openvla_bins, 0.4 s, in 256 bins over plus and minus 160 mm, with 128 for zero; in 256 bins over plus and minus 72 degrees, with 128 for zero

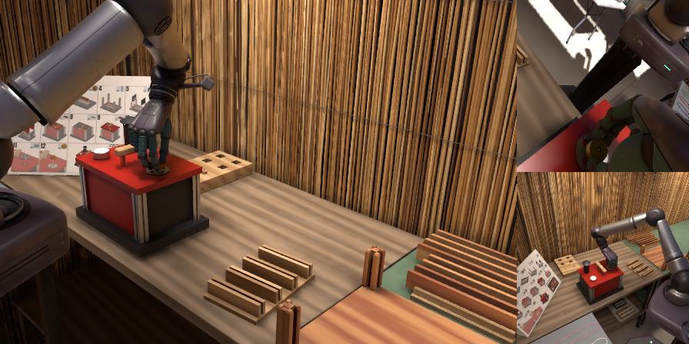R -226 -22 1248, -2 92 38, -38 35 -86, 21, tips 15 25 124, 24 61 125, 6 61 125, -10 40 65, -21 39 59. Base. Camera 654, 2 -92 -39

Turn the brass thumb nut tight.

127 128 128 127 189 153 14 128 129 128 128 126 128 128 126 128 128 128 126 128 128 126 128 128 128
